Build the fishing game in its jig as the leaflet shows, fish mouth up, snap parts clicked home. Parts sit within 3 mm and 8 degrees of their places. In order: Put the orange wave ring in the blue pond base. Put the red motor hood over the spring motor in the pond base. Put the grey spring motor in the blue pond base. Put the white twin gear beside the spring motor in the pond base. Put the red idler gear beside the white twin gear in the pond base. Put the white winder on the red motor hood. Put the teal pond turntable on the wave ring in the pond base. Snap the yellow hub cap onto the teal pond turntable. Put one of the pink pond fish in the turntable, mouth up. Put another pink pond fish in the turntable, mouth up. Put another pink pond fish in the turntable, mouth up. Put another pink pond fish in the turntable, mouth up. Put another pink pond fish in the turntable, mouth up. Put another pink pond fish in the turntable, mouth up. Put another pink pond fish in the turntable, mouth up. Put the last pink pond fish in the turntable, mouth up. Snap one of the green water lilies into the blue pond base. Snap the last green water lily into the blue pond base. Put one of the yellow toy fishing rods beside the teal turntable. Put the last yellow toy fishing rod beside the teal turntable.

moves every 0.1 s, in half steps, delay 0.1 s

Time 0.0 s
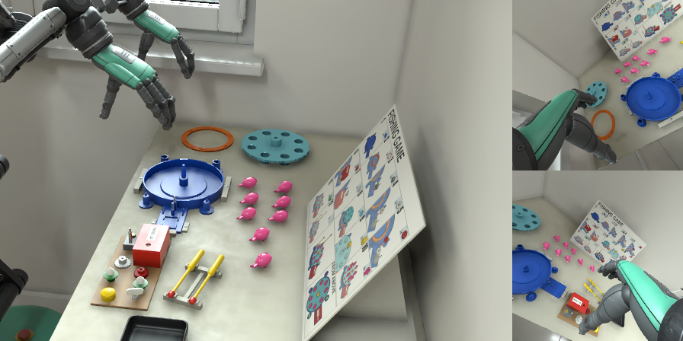C530 R454624504500600500599500490096t515488623i521606624m504606625r487607622l472604602e393593430 L454637589500600500400500510096t515512623i521394624m504394625r487393622l472396602e364632620

hold
R500492500e501482496 L500492500
R500478500e501452493 L500478500e499474507
R500460500e500424492 L500460500e497454511
R497448500e499416493 L499450501e497442511
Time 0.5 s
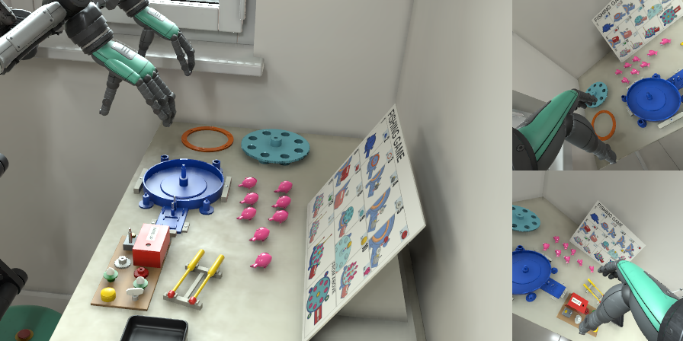C530 R454621504500600500599500490096t515488623i521606624m504606625r487607622l472604602e393589430 L454634589500600500400500510096t515512623i521394624m504394625r487393622l472396602e364630620

R497450500e499420496 L497452500e497444511
R500458500e497430497 L500458500e496448510
R501474499e497444497 L500472500e493456507
Re499466499 Le493476507
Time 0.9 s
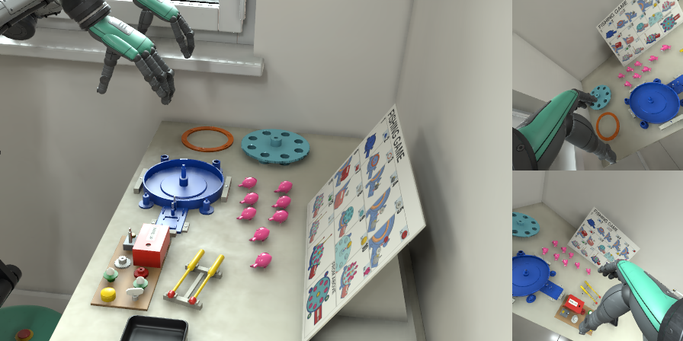C530 R454611504500600500599500490096t515488623i521606624m504606625r487607622l472604602e393572429 L454624589500600500400500510096t515512623i521394624m504394625r487393622l472396602e364618623

hold
hold
hold
hold
